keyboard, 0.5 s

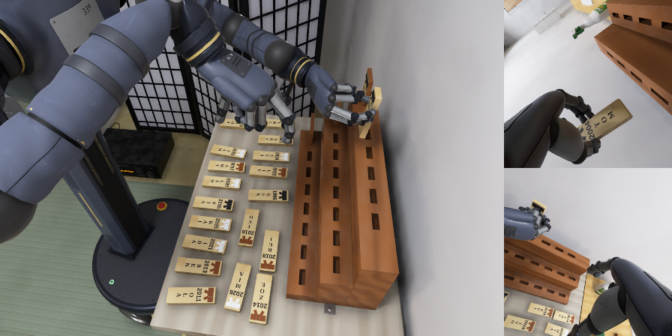R -17 380 421, 0 100 0, 93 0 -36, 96, tips 15 -12 123, 24 105 124, 6 106 125, -10 40 67, -21 39 59. L 212 463 553, 98 11 -17, 17 -3 98, 30, tips 15 -25 124, 24 -70 125, 7 -70 125, -10 -43 56, -22 -41 51. Base. Camera 1585, -4 76 65, 100 5 0

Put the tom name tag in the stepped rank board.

L> d20 r1 s6 k1 l5 x15
